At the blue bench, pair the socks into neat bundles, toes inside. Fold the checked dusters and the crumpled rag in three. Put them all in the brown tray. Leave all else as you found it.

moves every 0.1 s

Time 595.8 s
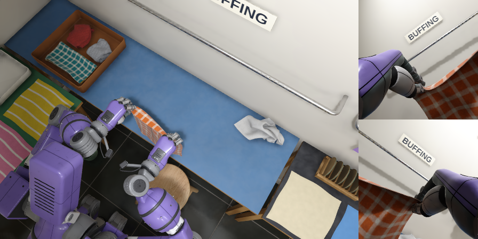C569 R494749328542571557542430557000t515540625i522551626m505550626r487547621e507767236 L455749357542571557458571443000t516460625i522449626m505456624r488453622e381779357

B499518517
B499511511
B500505505
B502505501
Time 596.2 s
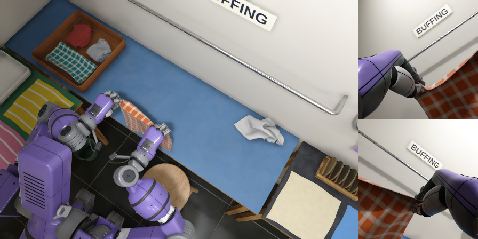C569 R485748335540571558540429558000t515540625i522551626m505550626r487547621e502767243 L445749363540571558460571442000t516460625i522449626m505456624r488453622e372779359

B506511499
B511520499
B514527500
B516532501
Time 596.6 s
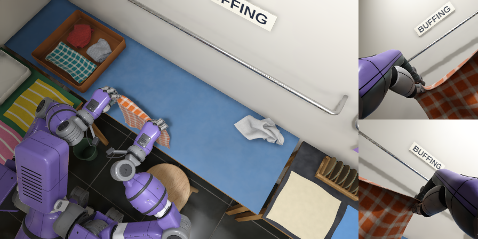C569 R482748341540571558540429558000t515540625i522551626m505550626r487547621e498767249 L442749369540571558460571442000t516460625i522449626m505456624r488453622e368779366

B517534501
B517533500
B515530500
B513525500
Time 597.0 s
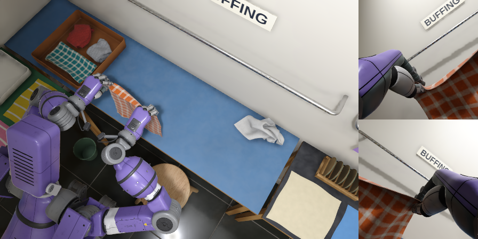C569 R473749354540571558540430558000t515540625i522551626m505550626r487547621e490767262 L433749382540571558460571442000t516460625i522449626m505456624r488453622e359779379

B509517500
B505509500
hold
hold
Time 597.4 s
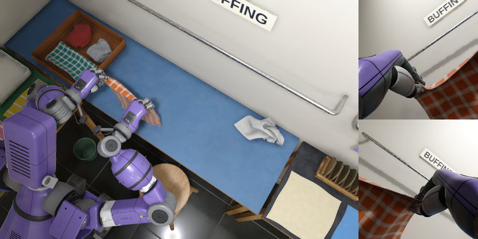C569 R470749359540571558540430558000t515540625i522551626m505550626r487547621e487767267 L430749387540571558460571442000t516460625i522449626m505456624r488453622e356779383

hold
hold
hold
hold
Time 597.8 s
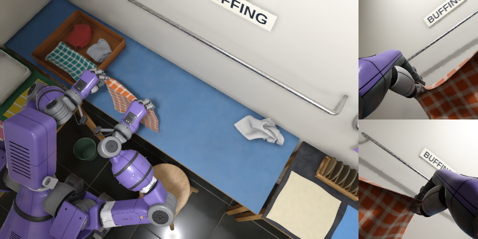C569 R470748359540571558540429558000t515540625i522551626m505550626r487547621e487767267 L430749386540571558460571442000t516460625i522449626m505456624r488453622e357779383

B505503500
B517511501
B530519501
B539525502
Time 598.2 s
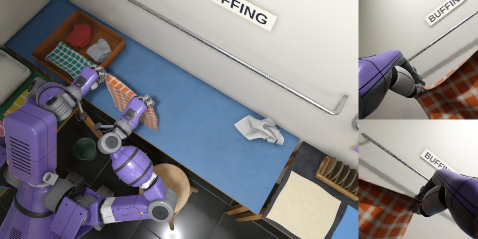C569 R470748362540571559540429558000t515540625i522551626m505550626r487547621e487767274 L430748389540570559460571442000t516460625i522449626m505456624r488453622e356778390

B539525502
B530519502
B515510501
hold
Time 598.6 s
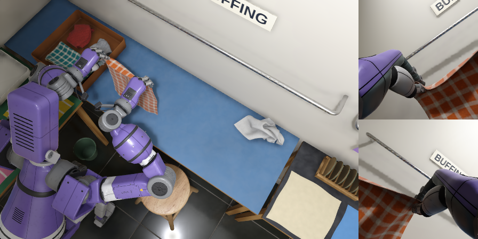C569 R468749382540571558540430559000t515540625i522551626m505550626r487547621e486767290 L428749410540571558460571441000t516460625i522449626m505456624r488453622e355779405

hold
hold
hold
hold
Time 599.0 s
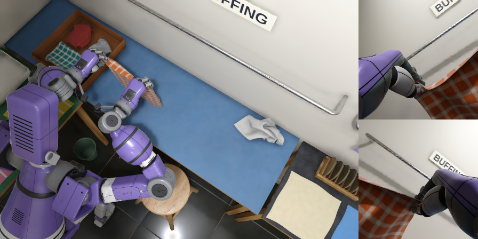C569 R469749381540571558540430559000t515540625i522551626m505550626r487547621e486767289 L428749408540571559460571442000t516460625i522449626m505456624r488453622e355779404

hold
hold
hold
hold
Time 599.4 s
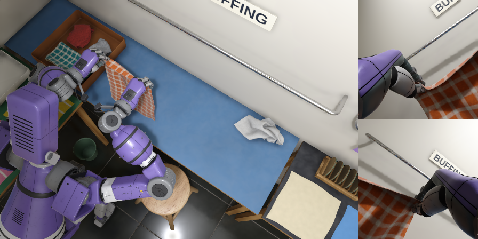C569 R468748381540571558540429559000t515540625i522551626m505550626r487547621e486767289 L428749408540571559460571442000t516460625i522449626m505456624r488453622e355779405

hold
hold
hold
hold
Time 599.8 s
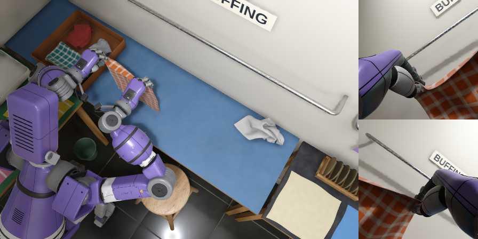C569 R468749381540571558540429559000t515540625i522551626m505550626r487547621e486767289 L428749408540571559460571442000t516460625i522449626m505456624r488453622e355779405

hold
hold
hold
hold
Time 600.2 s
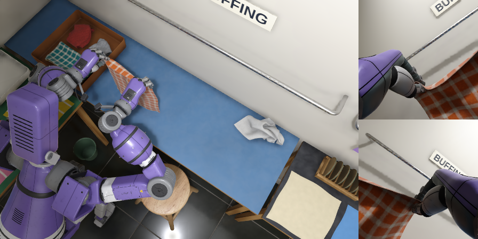C569 R468748381540571558540429559000t515540625i522551626m505550626r487547621e486767289 L428749408540571559460571442000t516460625i522449626m505456624r488453622e355779405

hold
Le489486502
Le478475504
Le473468503
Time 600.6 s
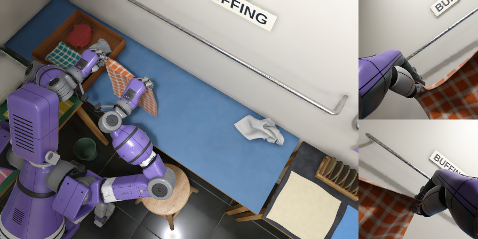C569 R469749381539571558540429559000t515540625i522551626m505550626r487547621e486767289 L428749408540570559460571442000t516460625i522449626m505456624r488453622e350774405

Le476468499
Le477468497
Le483475496
hold
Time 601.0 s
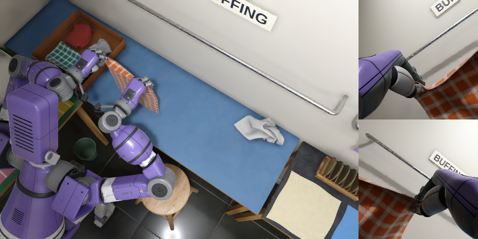C569 R468748381540571558540429559000t515540625i522551626m505550626r487547621e486767289 L428749408540570559461571442000t516460625i522449626m505456624r488453622e341761405

hold
hold
hold
hold
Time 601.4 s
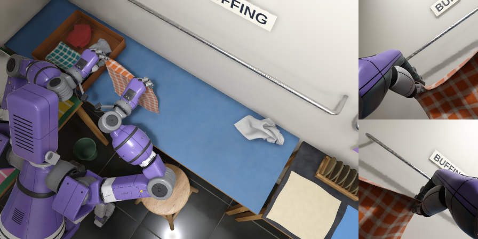C569 R468749381540571558540430559000t515540625i522551626m505550626r487547621e486767289 L428749408540571559460571442000t516460625i522449626m505456624r488453622e341761405

hold
hold
R497501492 L497501493
R494502485 L494502485
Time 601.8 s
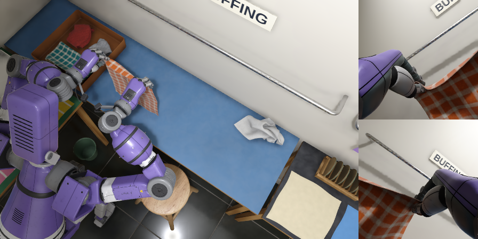C569 R468749380539571558540430559000t515540625i522551626m505550626r487547621e486767288 L428749407540571558460571441000t516460625i522449626m505456624r488453622e341761405

R492506480 L492506481
R493510483 L493510484
R497516491499501500500 L497515493499500501500e499502501
R502518501498501501500 L502518502497501502500
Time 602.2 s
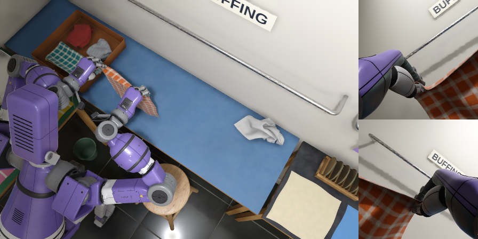C569 R466752373540571558540429558000t515540625i522551626m505550626r487547621e487769284 L425753401540571558460571442000t516460625i522449626m505456624r488453622e341761405

R507516511497500502500 L506516511497500502500
R511513518496500503500 L510513518497500502500
R513511521496500502500 L513510521497500502500
R513511522497500502500 L513511522497500502500
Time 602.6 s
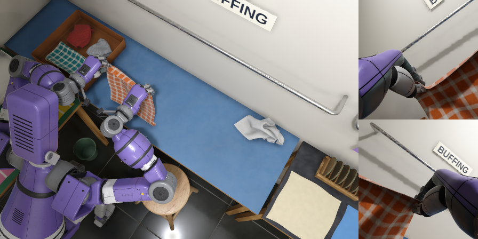C569 R469758378538574555542433561000t515540625i522551626m505550626r487547621e487771287 L428758406538574555458567439000t516460625i522449626m505456624r488453622e341765406

R512512520498500502500 L512512519497500502500
R511514518498500501500e500502505 L511514517
R511515516498500501500e500503505 L511515516498500501500
R510515516e501506504 L511516517498500501500
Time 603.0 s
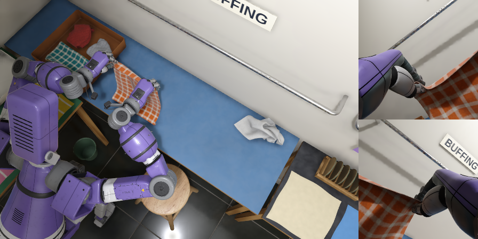C569 R474763386537577552544436563000t515540625i522551626m505550626r487547621e487772290 L433763414536577553456564437000t516460625i522449626m505456624r488453622e342769407

R510517516499499501500 L511517516498500501500e500508502
R511518516498500501500 L510518516498500501500
R511516515498500502500 L510515515498500501500
R510517516498500502500 L510517516
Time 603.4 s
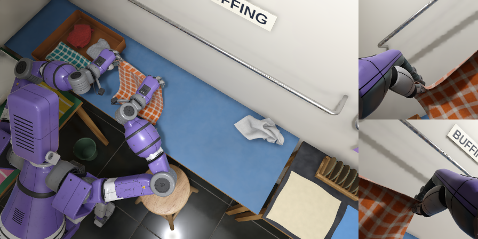C569 R478770393535579550545439565000t515540625i522551626m505550626r487547621e487775292 L438770420535579550455561434000t516460625i522449626m505456624r488453622e343773407

R511517516498500501500 L511517516498500501500
R510518516498500501500 L510518516498500502500
R511517515498500501500 L510517516498500502500
R510517515498500502500 L510517515498500501500
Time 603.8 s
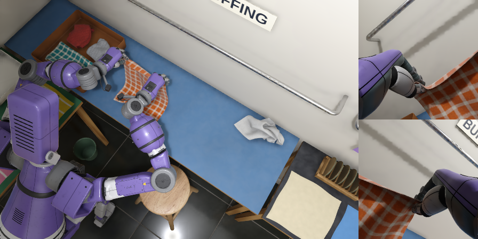C569 R482778399533581548546442567000t515540625i522551626m505550626r487547621e487778296 L442778427532582548454558433000t516460625i522449626m505456624r488453622e345777407

R510518515498500502500 L511517515498500501500
R510518515498500502500e499503508 L511517515498500501500e504506499
R511517515498500501500e500502507 L510517515498500502500e506505498
R511517515498500501500 L510518515497500502500e507506498
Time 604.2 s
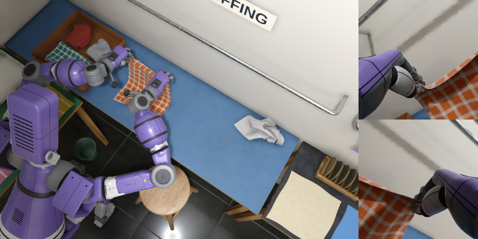C569 R487785405531584545548445569000t515540625i522551626m505550626r487547621e487780299 L446785433531584545453555431000t516460625i522449626m505456624r488453622e348780407

R510518515497500502500 L510519515e506507499
R510518515497500502500 L510518515498500501500
R510519515 L510517515498500501500
R510517514498500501500 L510517515497500501500
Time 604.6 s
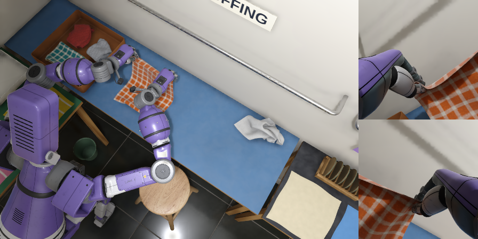C569 R491793412529586542549449571000t515540625i522551626m505550626r487547621e486782304 L451793440529586542451551429000t516460625i522449626m505456624r488453622e351782406

R510517514497500502500 L510518514497500502500
R510517515497500502500 L509518515498500502500
R510518515498500502500 L510518514498500502500
R510519514498500502500 L510518515497500501500
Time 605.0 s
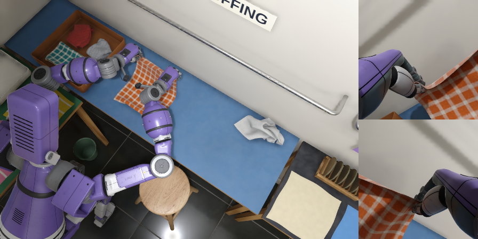C569 R495801418527589538550454573000t515540625i522551626m505550626r487547621e485785309 L455801446526589539450547427000t516460625i522449626m505456624r488453622e356785405

R509518514498500502500 L510518514497500501500
R510517514498500501500e495502513 L509518514498500502500
R509517513498500501500e495501513 L509517513498500502500
R508515511498500501500 L508514511498500501500
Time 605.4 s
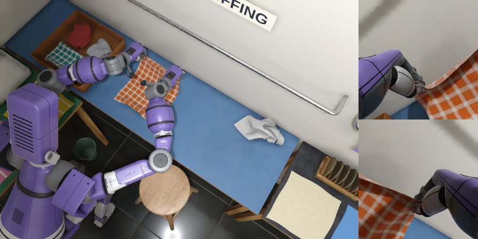C569 R499808424524590535551457574000t515540625i522551626m505550626r487547621e483786314 L459808452524591535449542425000t516460625i522449626m505456624r488453622e361787402

R506513509498500501500 L506513509
R505509507499500501500 L505509507499500500500
L502505505
R501501501 L501501501
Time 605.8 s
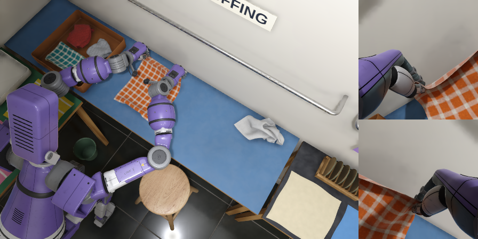C569 R501812427523591533552459575000t515540625i522551626m505550626r487547621e482787317 L461812455523591533448540424000t516460625i522449626m505456624r488453622e365789400

hold
hold
hold
hold
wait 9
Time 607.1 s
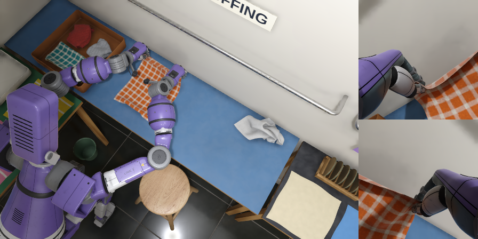C569 R501812427523591534552459575000t515540625i522551626m505550626r487547621e482787317 L461812454523591533449541425000t516460625i522449626m505456624r488453622e364789400

hold
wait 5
R499502499499501501500 L499502499499501501500
R498504497497502502500 L498504497498502502500
R496506494496502503500 L496506494496503503500
